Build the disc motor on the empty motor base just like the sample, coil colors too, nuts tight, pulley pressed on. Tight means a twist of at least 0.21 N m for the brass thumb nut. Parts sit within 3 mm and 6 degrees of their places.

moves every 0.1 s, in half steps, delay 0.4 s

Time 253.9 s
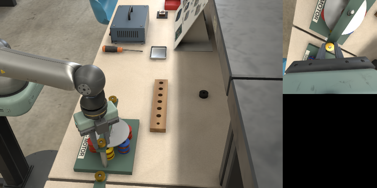C539 R463668394500600500589500546025e377602421

R500500500500596500500
R500500500500598500500e506480515
R500500500500598500500
R500500500500600500500
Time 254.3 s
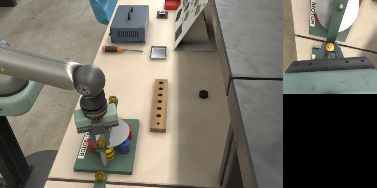C539 R463668394500600500599500513025e377600422

R500500500500600500500e510482517
R500500500500600500500
R500500500500598500500
R500500500500598500500e510484517
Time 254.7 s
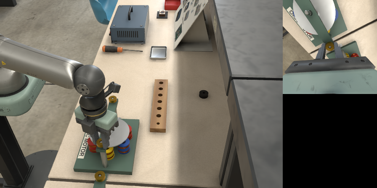C539 R463668394500600500581500442025e379595425

R500500500500600500500
R500500500500600500500
R500500500500600500500
R500500500500600500500e513488518
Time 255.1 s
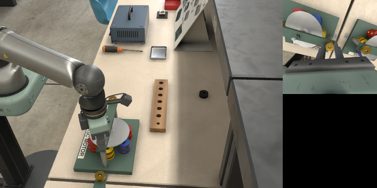C539 R463668394500600500518500402025e382591430

R500500500500598500500
R500500500500598500500
R500500500500600500500
R500500500500600500500e513492515
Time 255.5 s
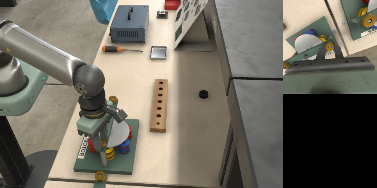C539 R463668394500600500445500416025e385587434

R500500500500596500500
R499500498500588500500
R500500500500578500500
R499500498500564500500
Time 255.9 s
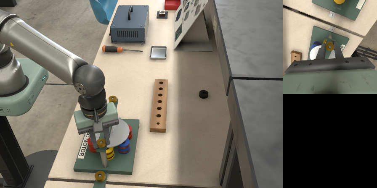C539 R463668394500600500403500477025e388585439

R499500498500554500500
R500500500500544500500
R500500500500536500500
R500500500500522500500
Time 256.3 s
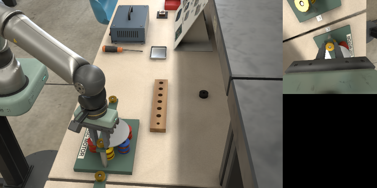C539 R463668394500600500408500540025e391583442

hold
hold
R500500500500502500510
R500500500500502500509
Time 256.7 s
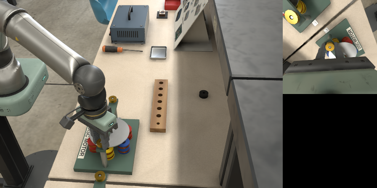C539 R463668394500600500423500564026e393583445

hold
hold
R500498500
R501482502e493498497
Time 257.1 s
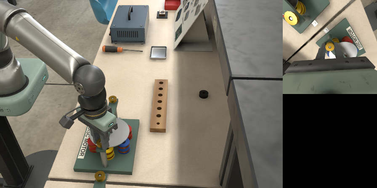C539 R463668394500600500424500565036e393582445

R503466505500498500500
R520470520498492501500
R541484540497482502500
R561500557494472505500
R569510566492466506500
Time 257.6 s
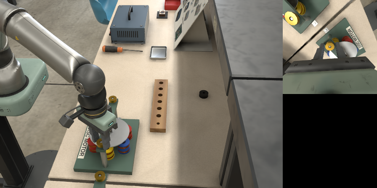C539 R463666394500600500424500566035e392582445

R576516571490462507500
R575518570489458505519
R577516570488454504500
R577516570487454502500e544520527
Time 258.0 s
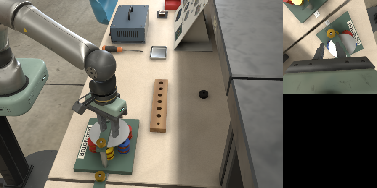C539 R471662402499600497417500555035e396582448

R577516570486452501500e541520527
R576518568486450501500
R579516572484450499500
R580516570486450498500
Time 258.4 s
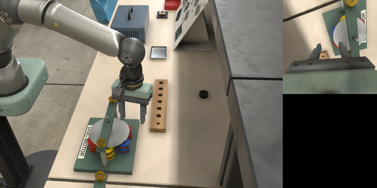C539 R488666418496599488403500526054e408586455

R579516569485450496500
R580518570487450495500
R580516573487450492500
R581514572487452492500
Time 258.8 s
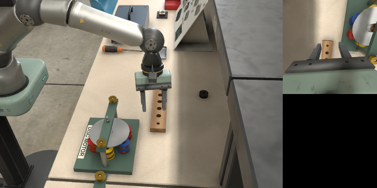C539 R505670433503597477401500489054e417591462

R581514575489452491500e534534527
R581516575490454490500e532538524
R581516572490456490500
R580520573493460490500
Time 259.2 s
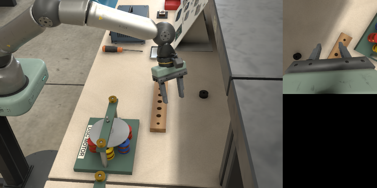C539 R523673449516594470412500452054e426596470

R575530570494464492500
R567540563496468491500
R546546543497478492500
R524544520499488496500
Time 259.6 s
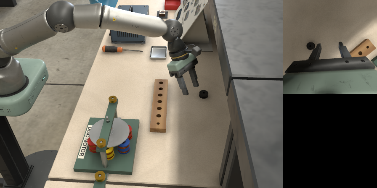C539 R541677466533590471435500424054e433605476

R509526506
R502508503499498498500
hold
hold
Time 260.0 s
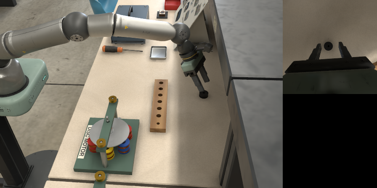C539 R555685479544587477454500411054e441618483

R499520498
R499536498
R500536500
R501524502
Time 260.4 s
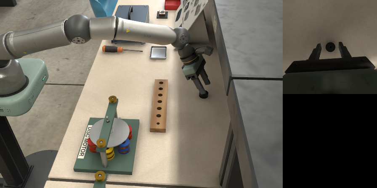C539 R556688480545586478456500410054e441620484

R498514501
hold
hold
R502500499500500500460
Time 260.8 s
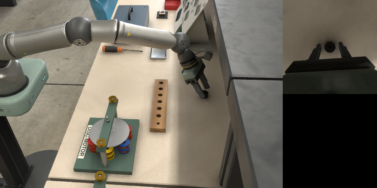C539 R556694480545586478456500410054e442622484

R502500499500500500460
R500500500500500500460
R498500501500500500490
R500500500500500500490
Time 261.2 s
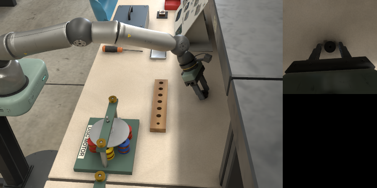C539 R556696480545586478456500410054e442623484

R500500500500500500490
hold
hold
hold
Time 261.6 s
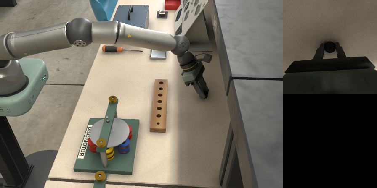C539 R556696480545586478456500410035e442623484

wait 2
R498482497
R493460493
R472446481e475444469
R449444467
R433448452
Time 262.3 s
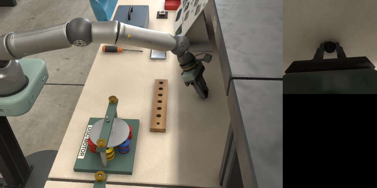C539 R556695480545586478456500410035e442623484

R425460448
R420470444
R416472442
R418472443
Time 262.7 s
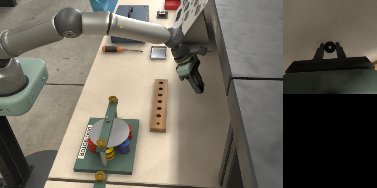C539 R548684474546586478456500410035e437611478

R418472443
R418474443
R419474442501500502500e429454470
R419472442e427458471
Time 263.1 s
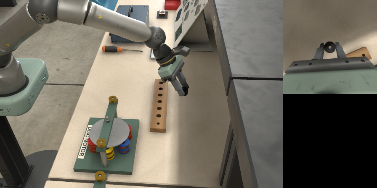C539 R530677462546586478456500410035e422593469

R419472442e426460479
R419472445e427462484
R419474442
R419474442
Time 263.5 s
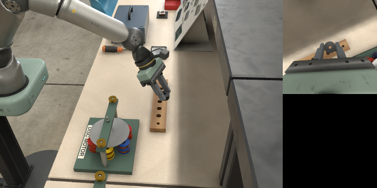C539 R512671449545586478456500410035e407580463

R418474443
R419472442
R420474444
R425480448
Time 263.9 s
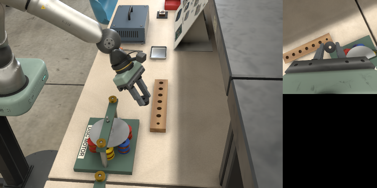C539 R494665437545586478456500410035e391571459

R432486453
R454500467e461498491
R474512481
R490512493
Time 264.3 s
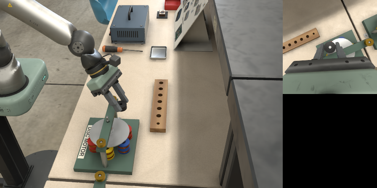C539 R476659424545586478456500410035e375566459

R496504498
hold
hold
hold
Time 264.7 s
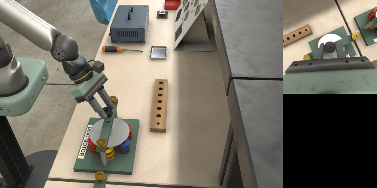C539 R467659418545587478456500410035e366565457

R500504500
R500510500
R500510500
R500508500
R500508500
R500510500
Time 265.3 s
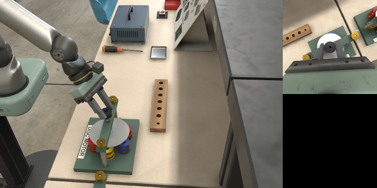C539 R467660418545587478456500410035e366565457

R500510500
R500508500
R500508500
R500508500
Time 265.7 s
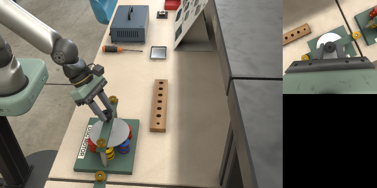C539 R467662418545587478456500410035e367565457

hold
hold
R500502500
R500504500
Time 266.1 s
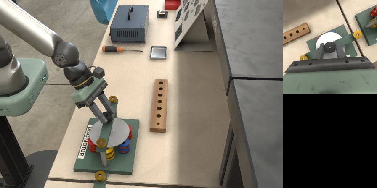C539 R467664418545587478456500410035e368566456

R500510500
R500516500
R498520501
R498524501
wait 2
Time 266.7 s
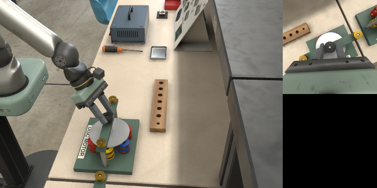C539 R467664418546586478456500410035e368566456

hold
R499514498
R499504498
R499498498
R498492501
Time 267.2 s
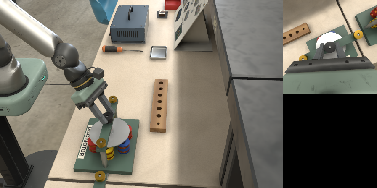C539 R467665418546586477456500410035e369565457

hold
R500494500
hold
hold
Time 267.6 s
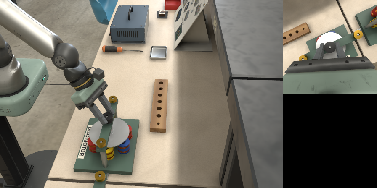C539 R467665418545586478456500410035e368566456

R498498501
R498502501500500500510
R500504500500500500508
hold
hold
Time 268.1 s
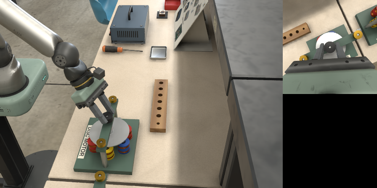C539 R467664418545587478456500410035e368566456

R498498501
R498482501
R498464501
R494446502502500506500
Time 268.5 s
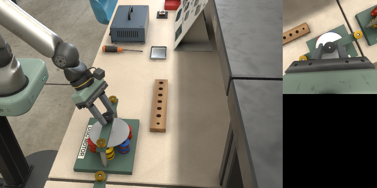C539 R467665418545587478456500410043e368566456

R487434507508500514500e479494505
R476434515512500523500e484494504
R465440523514500529500e491494509
R458448530515500531500
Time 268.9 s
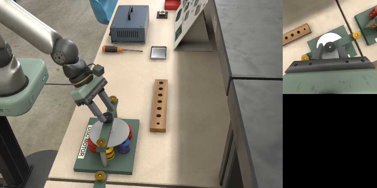C539 R467660418545587478456500410043e366565458

R451456535515500531537
R445460537516500533500
R444462538515500531500
R452468532513500525500
